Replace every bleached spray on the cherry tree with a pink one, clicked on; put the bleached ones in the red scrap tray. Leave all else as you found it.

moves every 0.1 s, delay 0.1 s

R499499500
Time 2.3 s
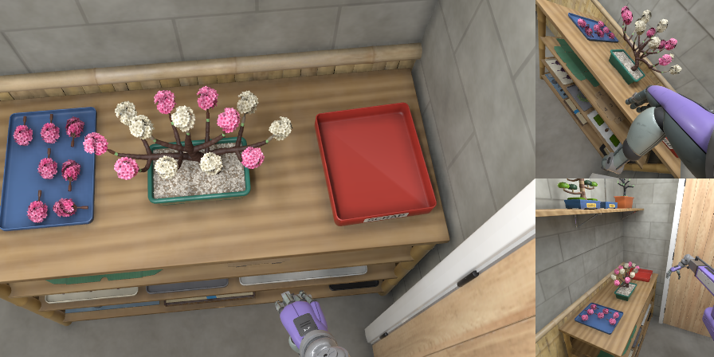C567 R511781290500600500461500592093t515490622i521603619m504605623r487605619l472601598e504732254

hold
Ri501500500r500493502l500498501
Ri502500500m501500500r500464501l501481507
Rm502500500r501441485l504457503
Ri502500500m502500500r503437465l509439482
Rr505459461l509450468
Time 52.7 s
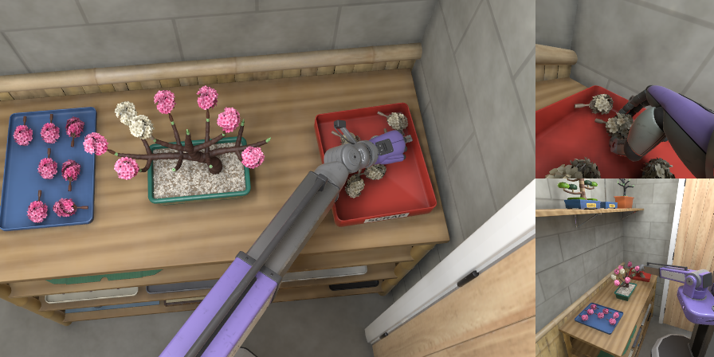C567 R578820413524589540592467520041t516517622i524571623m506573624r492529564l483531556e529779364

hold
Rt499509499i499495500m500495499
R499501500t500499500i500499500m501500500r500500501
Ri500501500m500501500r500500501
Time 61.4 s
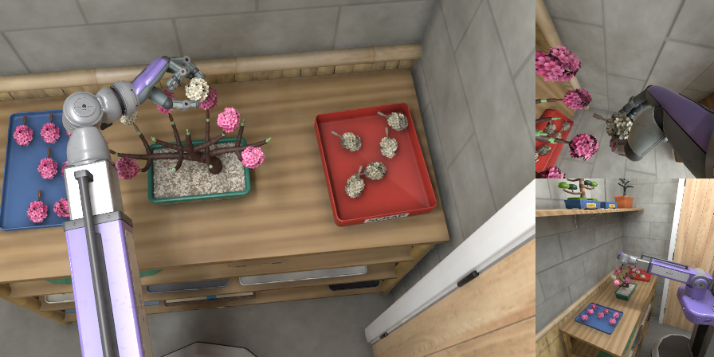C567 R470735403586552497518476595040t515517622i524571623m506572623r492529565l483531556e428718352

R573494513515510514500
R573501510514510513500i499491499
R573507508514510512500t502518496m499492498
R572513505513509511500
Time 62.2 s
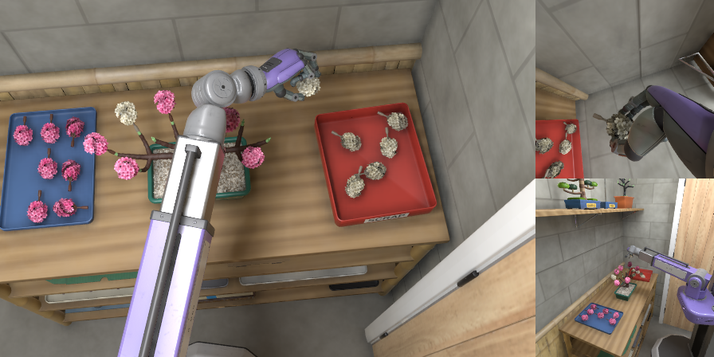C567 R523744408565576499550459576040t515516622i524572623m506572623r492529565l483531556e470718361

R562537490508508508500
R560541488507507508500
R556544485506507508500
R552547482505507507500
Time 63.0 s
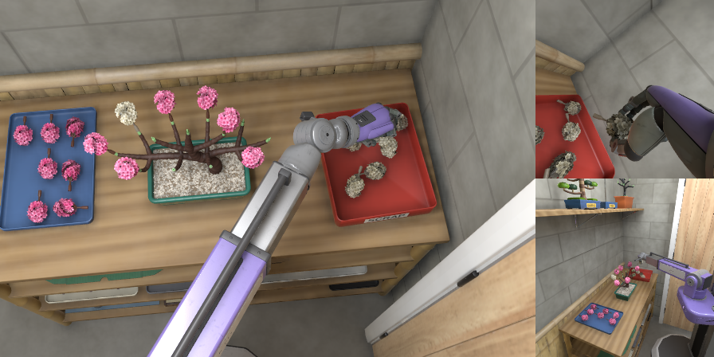C567 R566779397547588502572460557040t515517622i524572623m506572623r492529565l483531556e510742355

R533557472503505506500
R528557471502504506500
R523556472501504505500
R516550476501503503500
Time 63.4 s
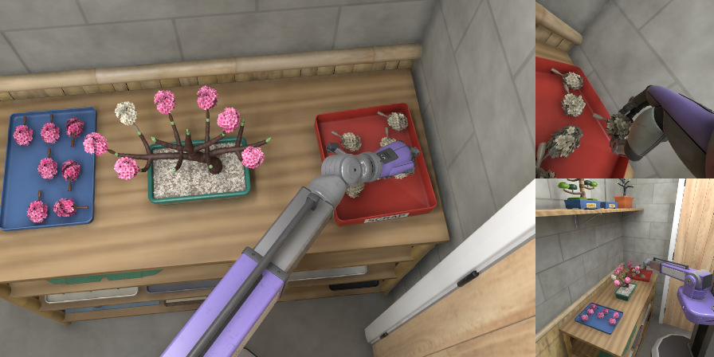C567 R580805384539592503579465551040t515517622i524572623m506572623r492529565l483531556e525763346

R510542481501502502500
R505530486
R503520491
R501510496
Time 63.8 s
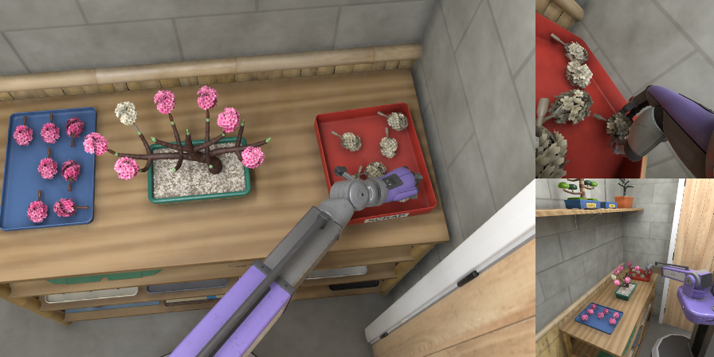C567 R583818379537593503580466549040t515517622i524572623m506572623r492529565l483531556e528773342

hold
R499500500
hold
hold
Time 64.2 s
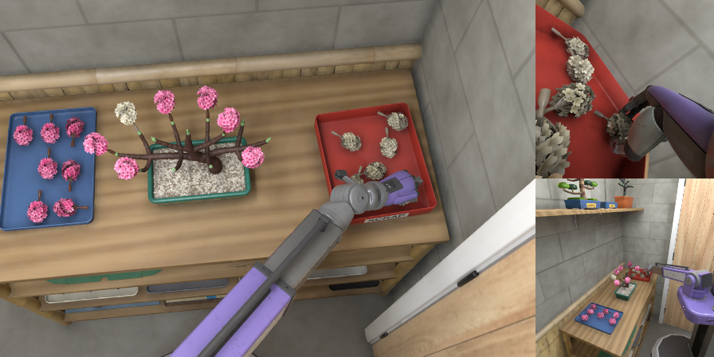C567 R583820378537593503580466549040t516517622i524572623m506572623r492529565l483531556e529775341

Rt500509499i500495499m500496499r500500499
R499501500t499500500i500499500m500501500r500500499l500500499
Rt500499500i500501500r499500500l500500499
R499499500m500501500r499500500l500500501
Rt500499500i500501500m500501500r500501500l500500501
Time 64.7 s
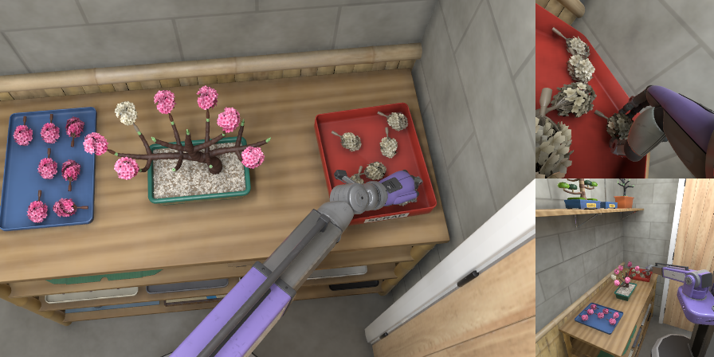C567 R583820378537593503580466549043t515515622i524573623m506573623r492529564l483531555e528776341

Ri500501500m500501500r501500500
R500499500t500495500i500505500m500505500l500500501
R500498500t500493500i500510500m500510500r500500505l500500505
R499490500t500491500i500512500m500512500r500499506l500500509
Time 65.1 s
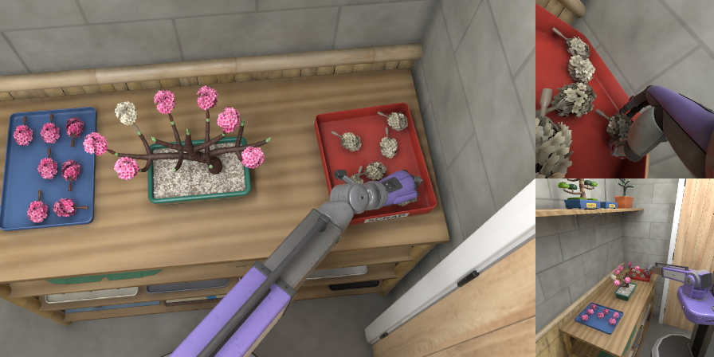C567 R583820378537593503580466549052t516511622i524578623m506578623r492529566l482531557e528775341

R497481500t499490500i500512499m500512499r499502509l500501510
R492468504499499499500t499494500l500500505
R486458510498499499500t500498500r499502505l500501502
R476450520496497498500t500502500m501501500r500501503l500501502
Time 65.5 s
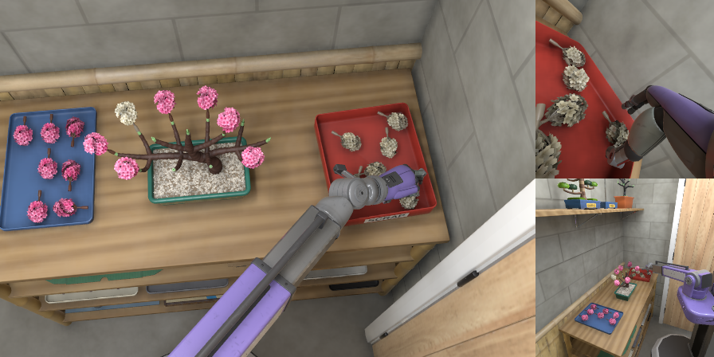C567 R580809380538592502579466550073t515502622i524590623m506590623r491530575l482531566e526766342

R468448528494496497500t500503500r500501503
R461449532493494497500l500501505
R457451533493494497500
R452454532493493497500l500500503
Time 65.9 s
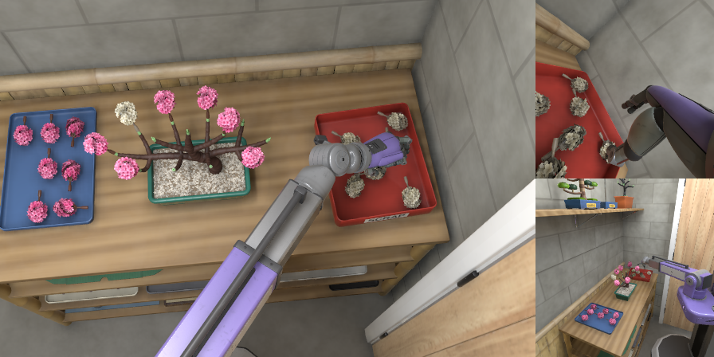C567 R566789392542591497575468559070t515505622i524590623m507590623r491532578l482532569e513749353

R450456532492492497500
R447459530492491497500
R445461528492491497500
R442464525492491497500
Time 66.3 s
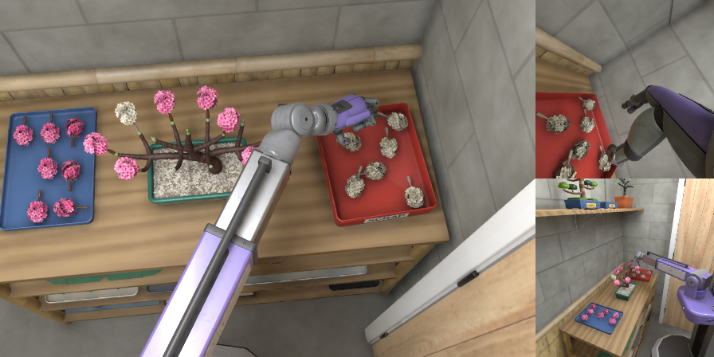C567 R545772404546588492566472570070t515505622i524590623m507590623r491532579l482532570e497735363

R440465524491491498500
R438468521491490498500
R437470519491489498500
R435473517491489498500
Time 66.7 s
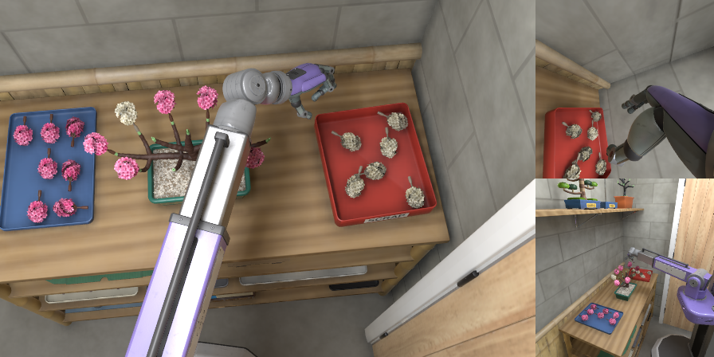C567 R521759412551585487555479581070t515505622i524590623m507590623r491532579l482532570e477723370

R433474515491489498500
R432477512490488498500
R432479509490488498500
R430482507489487497500
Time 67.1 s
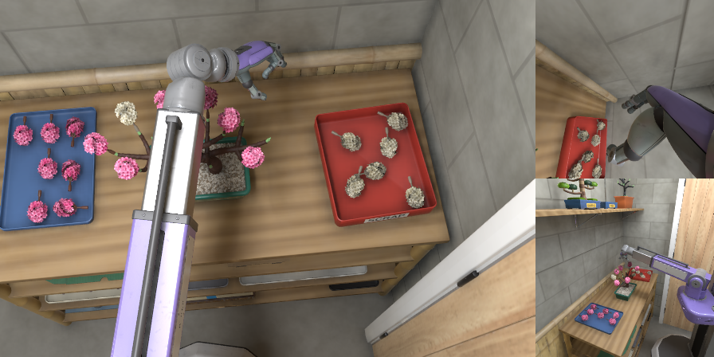C567 R494749418556581485540490591070t515505622i524590623m507590623r491532579l482532570e456714374

R429485505489487497500
R428488503489487497500
R428490500489486498500
R428493497488486497500
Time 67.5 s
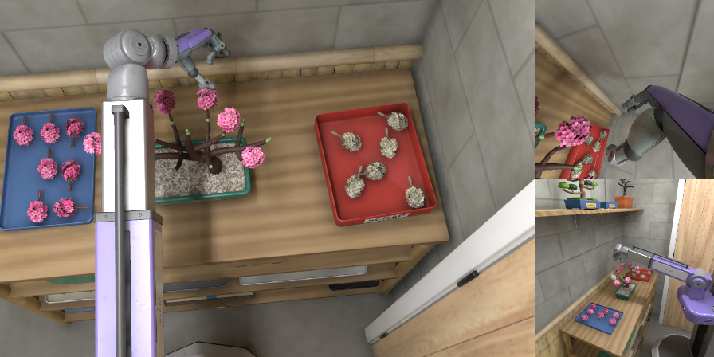C567 R465744419563576484522502597070t515505622i524590623m507590623r491532579l482532570e433708375

R428497494488485497500
R428501492487485497500
R428506489487485497500
R431512486487485496500
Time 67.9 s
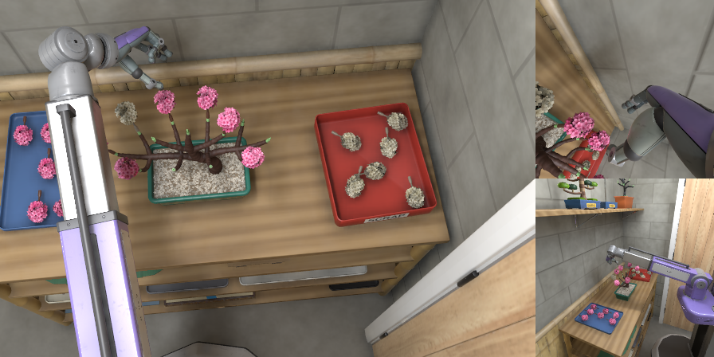C567 R436744416570570485502519598070t515505622i524590623m507590623r491532579l482532570e410706374

R435518483488486496500
R448524482490488497500
R463527483492491498500
R484523488
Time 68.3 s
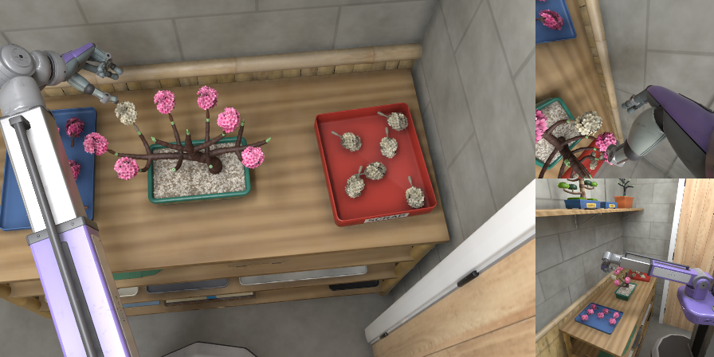C567 R415752410576564488487533594070t515505622i524590623m507590623r491532579l482532570e393713369

R498517492498499500500
R504509496
hold
hold
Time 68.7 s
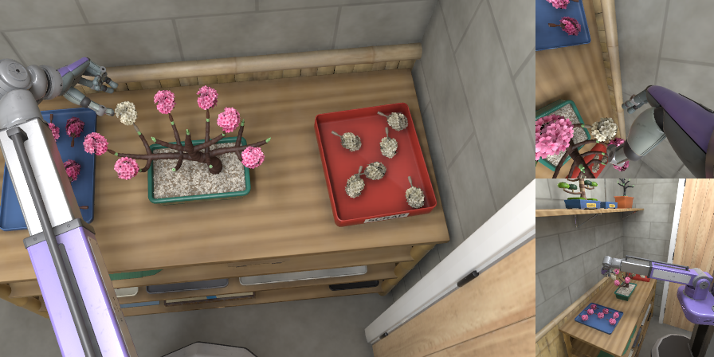C567 R414757408576563487487535593070t515505622i524590623m507590623r491532579l482532570e392717367

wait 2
R508507497t500503500i500497500m500496500
R514514494500499501500t500505500i500496500m500495500
R517518493i500495500m500495500
R515517494i500494500m500495500
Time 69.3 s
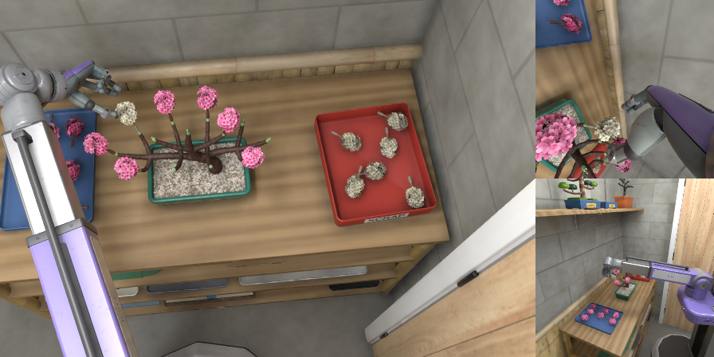C567 R416760407576564488486535593065t515507622i524588623m507587623r491532579l482532570e394719366

R511513495t500502500i500493500m500495500
R507508497t500502500i500493500m500495500
R503503498t500502500i500494500m500495500
Rt500503500i500494500m500495500
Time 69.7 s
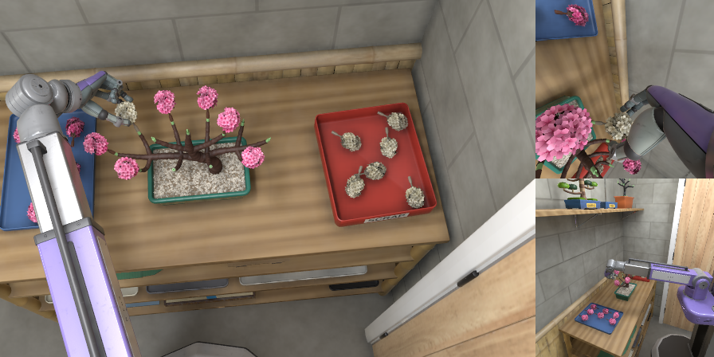C567 R421766405576564488485534593054t515511622i524579623m507580623r491532579l482532570e399724364

Rt500504500i500495500m500495500
Rt500504500i500495500m500495500
Rt500504500i500496500m500495500
Rt500504500i500501500m500495500
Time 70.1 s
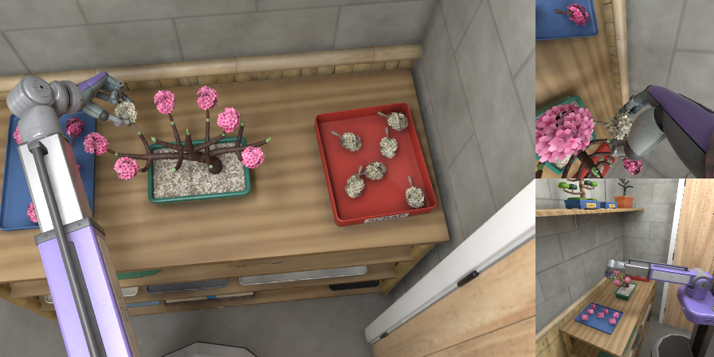C567 R421766405576564488485534593044t515515622i524574623m507575623r491532579l482532570e399724364

Rt500499500m499500500
Rt501515497i499492499m499493498r500499498l501500499
Rt503530491i498483497m499485495r500499496l501499496
Rt504541484i497477495m499478492
Rr500499496l502499496
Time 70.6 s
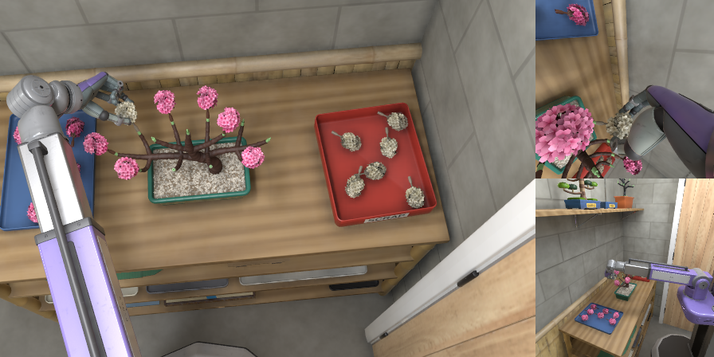C567 R421766405576564488485534593039t515518622i524573623m506573623r491531576l482531567e399724363

Rt504541483i498477494m500477491r500499496l502500496
Rm500477491r500499496
Rr500499496l501499496
R500497500i497477494r500499496l500499496
R499493501
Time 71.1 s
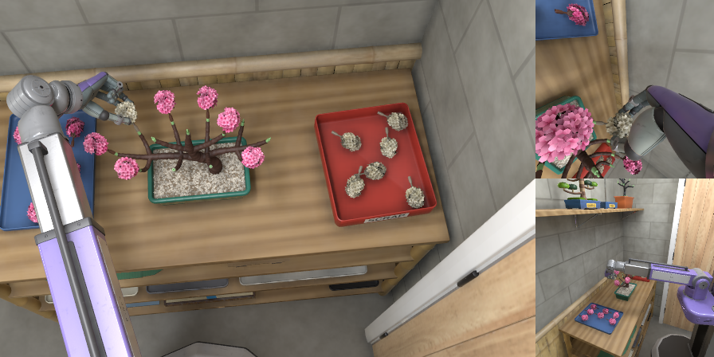C567 R421766405576564488486534593039t515519622i524572623m507572623r492529571l484530561e399724364

R498488503r500499496l500500497
R496483505r500499496
R497486504
R498489503r500500496l500501499
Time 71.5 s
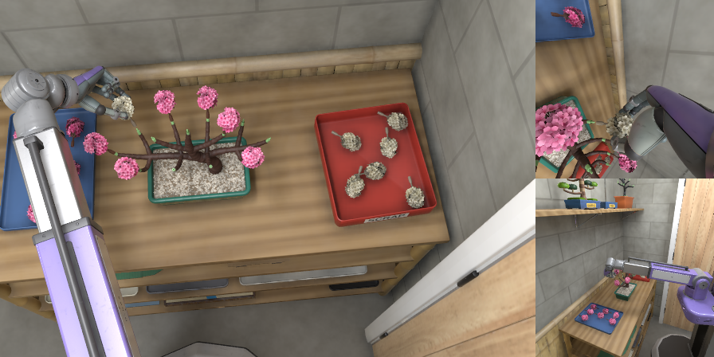C567 R419761407576564488485534593039t515519622i524572623m506572623r492528567l483530558e397720365

R500493501
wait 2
Rr500500497
hold
R503497505500500501500t503534488i498481496m499481494
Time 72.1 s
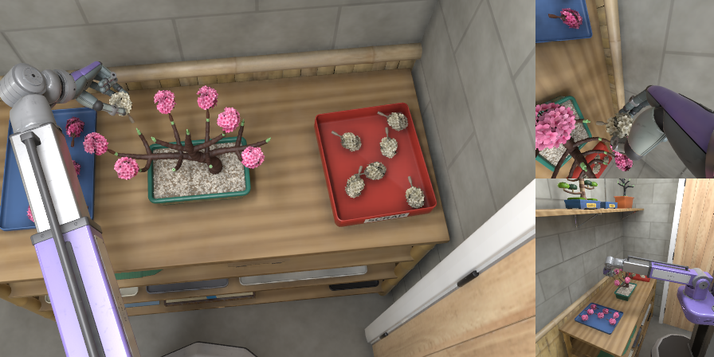C567 R419760407576564488485534593039t515519622i524572623m506572623r492528565l483531557e397719366

R507493515500500502500t502529491i499484497m499484495l501500500
R515488529500500506500t502525492i499486497m499486495
R523481540500500510500t502522494i499487498m500487496
R535476543502500515500t501521495i499488498
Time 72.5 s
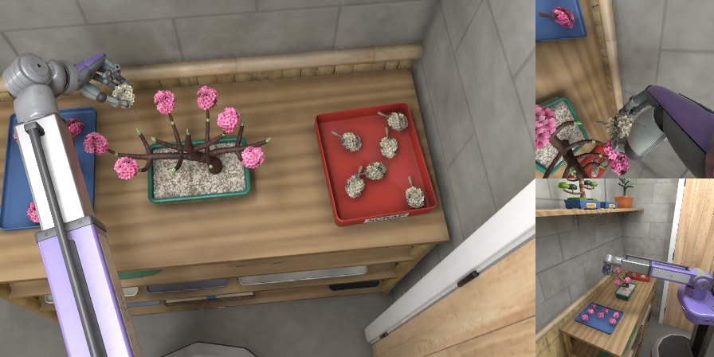C567 R423757415572568488484534593039t515518622i524572623m506573623r492528564l483531556e404713376

R548473540505501520500t501520495i499489498m500489496
R562477530508502524500t501519496i499490499m499490497l500500501
R570484519510503525500i499491499
R575494507510504524500t502518496
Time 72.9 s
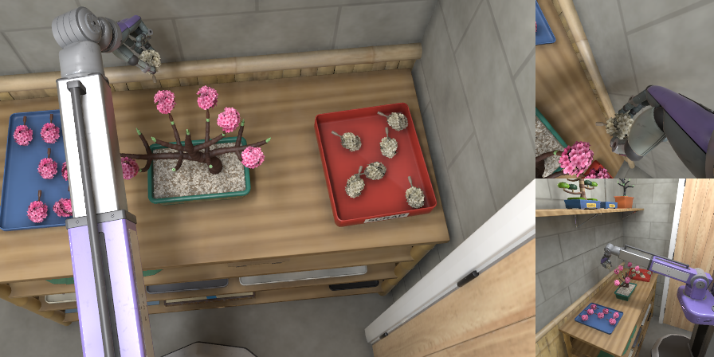C567 R442748430550586492478522595040t515517622i524572623m506572623r492528564l483531556e434702385

R575503500510505522500
R575510495510506519500i499492498m500491497
R573515493509507517500m500491498
R572518491509508515500t501517497
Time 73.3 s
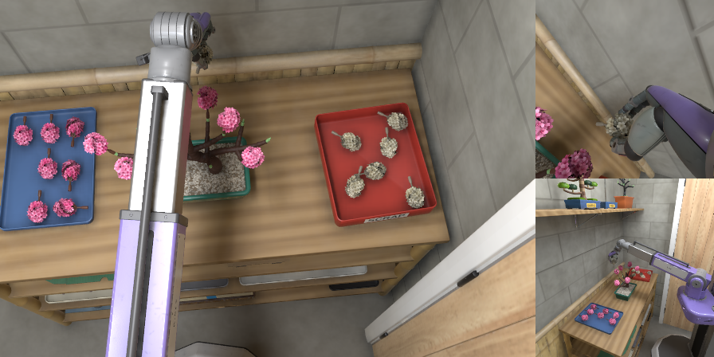C567 R470751431523597501481503598040t515517622i524572623m506572623r492528564l483531556e468707378

R571521489509509513500i499492499
R569523487508510511500
R568525486508510511500
R567526485508510510500
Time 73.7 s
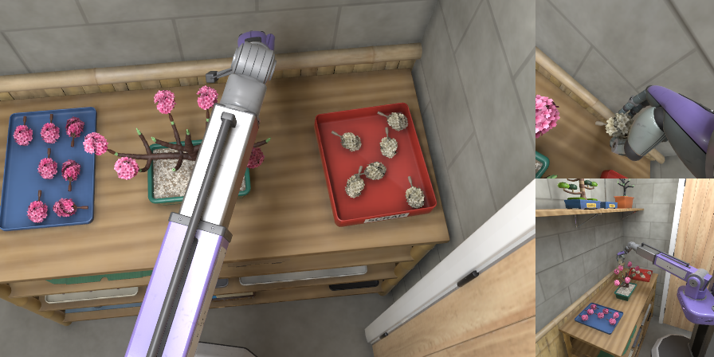C567 R494758428507599510492491599040t515517622i524572623m506572623r492528564l483531556e489715372

R566527483508511509500
R564528482508512508500
R564530480508512508500
R562531478507512507500
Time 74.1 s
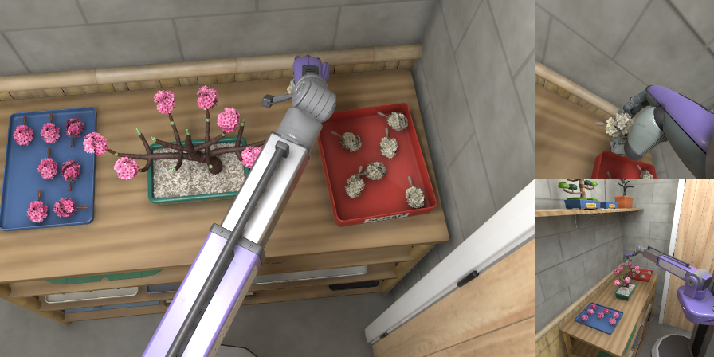C567 R520769422496598521509480598040t515517622i524572623m506572623r492528564l483531556e512728362

R560532476507513506500
R558534474507514506500
R557535473506514506500
R554536472506513505500
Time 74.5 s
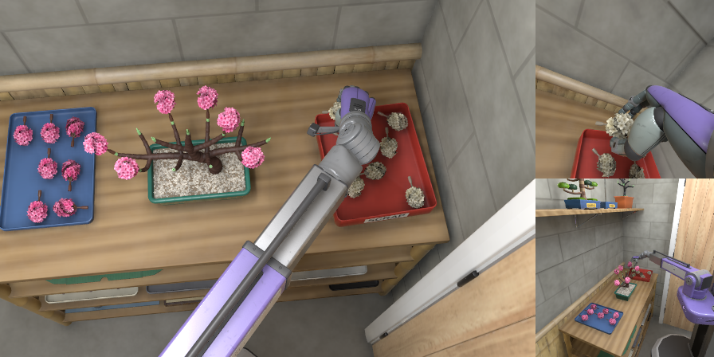C567 R548784412490594533530471591040t515517622i524572623m506572623r492528564l483531556e534747348

R553538470505514504500
R549539469505514504500
R545540469504513504500
R536538472503511503500
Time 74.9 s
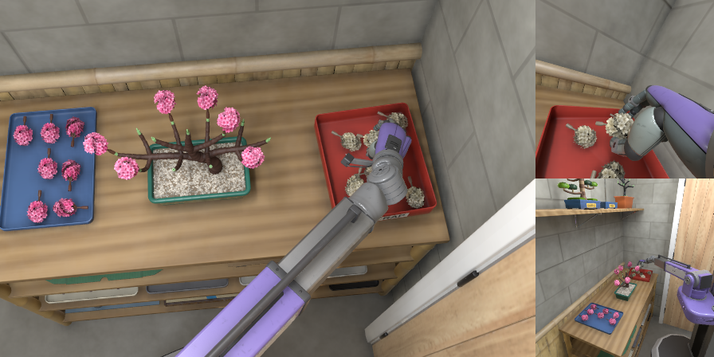C567 R567798402491591541547468582040t515517622i524572623m506572623r492528564l483531556e544759339

R528535476502509502500
R519531481501506501500
R511526487
R506522491500501500500
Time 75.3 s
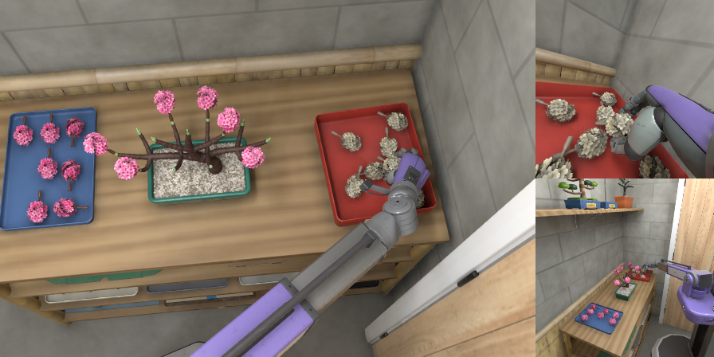C567 R580814391493589546558467574040t515517622i524572623m506572623r492528564l483531556e552774330

R503517494
R502511496
R501505498
hold
